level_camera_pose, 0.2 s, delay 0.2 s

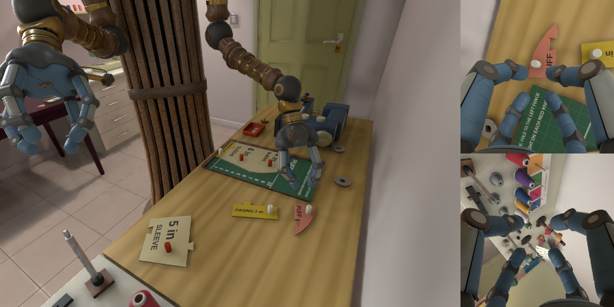R -319 182 349, 24 67 -70, -1 -72 -69, 60, tips 0 -40 179, 39 0 179, 0 39 179, -39 0 179. L 201 464 540, 14 85 -50, -87 -14 -47, 42, tips 0 31 179, 31 0 179, 0 -31 178, -31 0 179. Base. Camera 557, -3 55 84, 100 5 0
R420546337524567430499428431060t500500500i500500500m500500500r500500500 L550616385514585450413486453042t500500500i500500500m500500500r500500500 B500500500

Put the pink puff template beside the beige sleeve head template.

R420546337525567430499428431060 L553619378507588453428472436042
